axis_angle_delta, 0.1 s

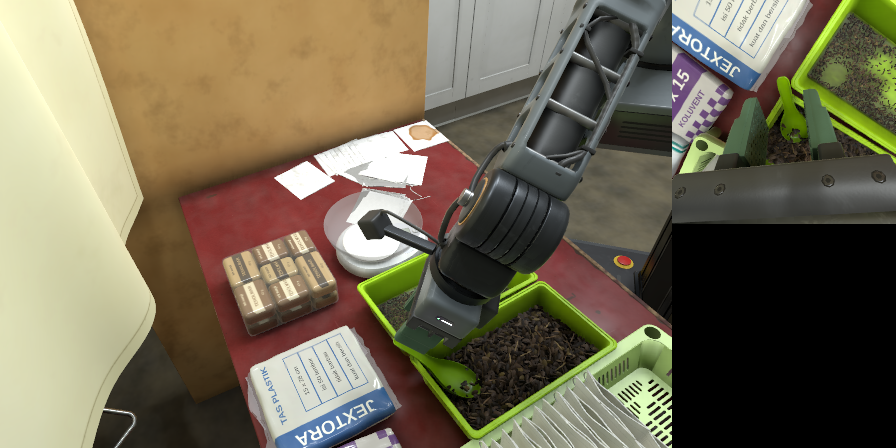R 314 590 815, 39 1 -92, 1 -100 -1, 34. Camera 246 921 1281, 32 -67 -67, -93 -35 -8

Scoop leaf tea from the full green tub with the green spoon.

position: 0.2 0.0 0.0; rotation: -0.06 0.07 -1.00 1.2
